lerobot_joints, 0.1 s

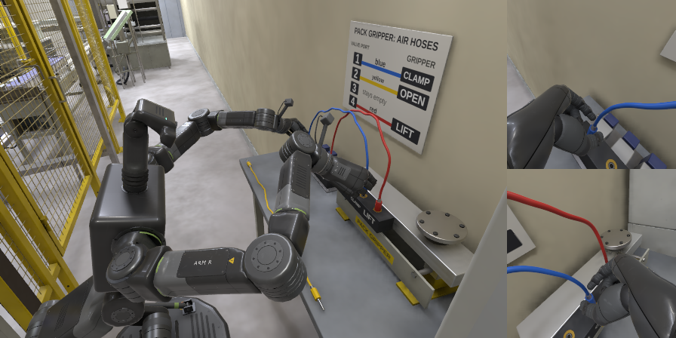R joints 123 32 -83 93 -131 94 -44, 695 -154 1027, 67 31 -67, 42 -91 0, 10, tips 15 29 124, 15 65 125, 7 43 73, -10 40 65, -21 40 59. L joints 118 47 -88 95 45 -78 131, 720 269 963, 67 -31 -67, -42 -91 0, 11, tips 15 -28 125, 15 -65 126, 6 -43 74, -10 -40 66, -21 -39 59. Torso joints 116. Base. Camera 265 -716 1498, 19 83 -53, 96 -26 -7
{"right_j1.pos": 123.5, "right_j2.pos": 31.5, "right_j3.pos": -83.1, "right_j4.pos": 92.5, "right_j5.pos": -131.3, "right_j6.pos": 93.6, "right_j7.pos": -44.0, "right_grip.pos": 10, "right_thumb_x.pos": 15.0, "right_thumb_y.pos": 29.2, "right_thumb_z.pos": 124.1, "right_index_x.pos": 15.4, "right_index_y.pos": 64.5, "right_index_z.pos": 125.5, "right_middle_x.pos": 6.6, "right_middle_y.pos": 43.4, "right_middle_z.pos": 72.8, "right_ring_x.pos": -10.1, "right_ring_y.pos": 40.4, "right_ring_z.pos": 65.4, "right_little_x.pos": -21.2, "right_little_y.pos": 39.7, "right_little_z.pos": 58.7, "left_j1.pos": 118.2, "left_j2.pos": 46.8, "left_j3.pos": -88.0, "left_j4.pos": 94.5, "left_j5.pos": 45.4, "left_j6.pos": -78.4, "left_j7.pos": 131.2, "left_grip.pos": 11, "left_thumb_x.pos": 15.3, "left_thumb_y.pos": -28.5, "left_thumb_z.pos": 124.6, "left_index_x.pos": 15.4, "left_index_y.pos": -65.0, "left_index_z.pos": 125.8, "left_middle_x.pos": 6.3, "left_middle_y.pos": -43.4, "left_middle_z.pos": 74.1, "left_ring_x.pos": -9.8, "left_ring_y.pos": -40.3, "left_ring_z.pos": 66.2, "left_little_x.pos": -21.4, "left_little_y.pos": -39.1, "left_little_z.pos": 59.5, "t1.pos": 116.4, "forward.pos": 0.0, "left.pos": 0.0, "turn_left.pos": 0.0}

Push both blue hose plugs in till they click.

{"right_j1.pos": 123.5, "right_j2.pos": 31.6, "right_j3.pos": -83.2, "right_j4.pos": 92.6, "right_j5.pos": -131.3, "right_j6.pos": 93.6, "right_j7.pos": -44.0, "right_grip.pos": 7, "right_thumb_x.pos": 14.9, "right_thumb_y.pos": 33.1, "right_thumb_z.pos": 124.0, "right_index_x.pos": 15.4, "right_index_y.pos": 59.5, "right_index_z.pos": 125.5, "right_middle_x.pos": 6.6, "right_middle_y.pos": 43.5, "right_middle_z.pos": 73.6, "right_ring_x.pos": -10.2, "right_ring_y.pos": 40.7, "right_ring_z.pos": 65.2, "right_little_x.pos": -21.1, "right_little_y.pos": 39.3, "right_little_z.pos": 59.1, "left_j1.pos": 118.2, "left_j2.pos": 46.8, "left_j3.pos": -88.0, "left_j4.pos": 94.5, "left_j5.pos": 45.4, "left_j6.pos": -78.4, "left_j7.pos": 131.2, "left_grip.pos": 6, "left_thumb_x.pos": 15.3, "left_thumb_y.pos": -34.5, "left_thumb_z.pos": 124.6, "left_index_x.pos": 16.4, "left_index_y.pos": -58.0, "left_index_z.pos": 125.8, "left_middle_x.pos": 6.3, "left_middle_y.pos": -43.5, "left_middle_z.pos": 74.4, "left_ring_x.pos": -9.9, "left_ring_y.pos": -39.8, "left_ring_z.pos": 66.1, "left_little_x.pos": -21.3, "left_little_y.pos": -39.0, "left_little_z.pos": 59.6, "t1.pos": 116.4, "forward.pos": 0.0, "left.pos": 0.2, "turn_left.pos": 0.0}
